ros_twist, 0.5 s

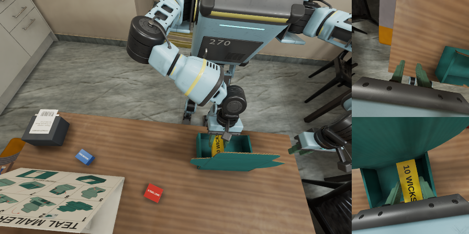R 556 -42 909, 34 2 -94, 6 -100 0, 44. L 560 251 930, 1 1 -100, 1 -100 -1, 30. Base. Camera 782 -209 1497, -48 -1 -87, -10 99 4

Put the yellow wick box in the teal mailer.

right_twist: {linear: {x: 0.016, y: 0.001, z: -0.164}, angular: {x: 0.00, y: 0.00, z: 0.02}}
right_gripper: {position: 0.040}
left_twist: {linear: {x: 0.000, y: 0.000, z: 0.000}, angular: {x: 0.00, y: 0.00, z: 0.00}}
left_gripper: {position: 0.030}
cmd_vel: {linear: {x: 0.000, y: 0.000}, angular: {z: 0.000}}
